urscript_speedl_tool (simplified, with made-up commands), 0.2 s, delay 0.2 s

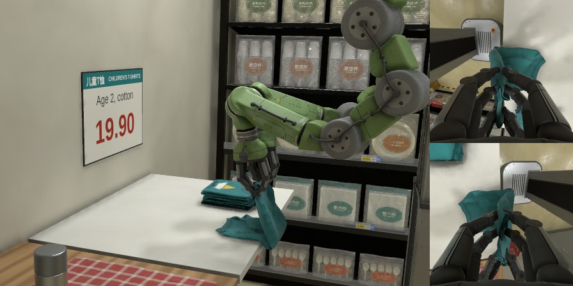R 164 394 1474, 13 98 -17, 94 -18 -31, 0, tips 18 -8 148, 18 8 148, -18 9 148, -18 -8 147. L 130 395 1369, 21 98 6, -93 18 31, 0, tips 19 7 148, 18 -9 148, -18 -8 149, -18 9 148. Base. Camera 544, 1 19 98, 100 -3 0

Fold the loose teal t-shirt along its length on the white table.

right: speedl(in_tool([0.002, -0.040, 0.033, -0.17, 0.00, 0.02]), a=5)
right: rq_move(255)
right: set_thumb([0.000, 0.000, 0.000])
right: set_index([0.000, 0.000, 0.000])
right: set_middle([0.000, 0.000, 0.000])
right: set_ring([0.000, 0.000, 0.000])
left: speedl(in_tool([0.001, 0.040, 0.029, 0.17, 0.00, -0.02]), a=5)
left: rq_move(255)
left: set_thumb([0.000, 0.000, 0.000])
left: set_index([0.000, 0.000, 0.000])
left: set_middle([0.000, 0.000, 0.000])
left: set_ring([0.000, 0.000, 0.000])
set_base([0.000, 0.000, 0.00])
